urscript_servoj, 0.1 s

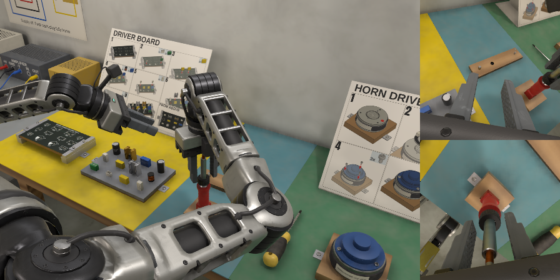R joints 72 17 -63 81 -112 108 -4, 497 -71 154, 0 0 -100, 87 -49 0, 38. L joints 55 48 -55 122 -133 58 32, 506 93 216, 67 -49 -56, -59 -81 0, 31. Torso joints 409. Base. Camera -53 -470 691, 69 48 -55, 57 -82 1
servoj([1.2564, 0.2925, -1.0959, 1.4118, -1.9470, 1.8812, -0.0688]) # right
rq_move(167) # right
servoj([0.9564, 0.8430, -0.9573, 2.1285, -2.3253, 1.0185, 0.5575]) # left
rq_move(183) # left
set_torso([0.409])
set_base([0.000, 0.000, 0.0000])

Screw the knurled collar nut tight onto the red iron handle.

servoj([1.3064, 0.3164, -1.1806, 1.4121, -1.8780, 1.8237, -0.1451]) # right
servoj([0.9544, 0.8434, -0.9579, 2.1282, -2.3272, 1.0166, 0.5575]) # left
set_torso([0.410])
set_base([0.000, 0.000, -0.0001])
